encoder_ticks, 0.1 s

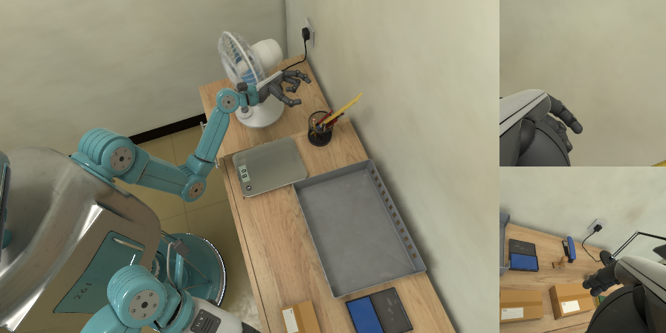R joints 120 1 -90 89 -103 90 -92, 476 77 338, 0 0 -100, 100 0 0, 96, tips 15 -12 123, 21 106 124, 4 106 125. L joints 18 9 79 113 41 -56 47, 334 687 227, 99 11 -10, 11 -99 6, 43, tips 15 -7 119, 15 -87 121, 6 -44 74. Torso joints 319. Camera 581 150 996, -32 30 -90, 86 49 -14
3416,2055,1025,3062,871,3068,1007,96,15,-12,123,21,106,124,4,106,125,2250,2148,2944,3332,2518,1409,2588,43,15,-7,119,15,-87,121,6,-44,74,319

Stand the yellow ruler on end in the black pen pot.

3415,2055,1024,3062,871,3068,1007,96,15,-12,123,21,106,124,4,106,125,2232,2148,2962,3348,2539,1395,2591,49,15,-4,124,15,-90,125,6,-44,74,319
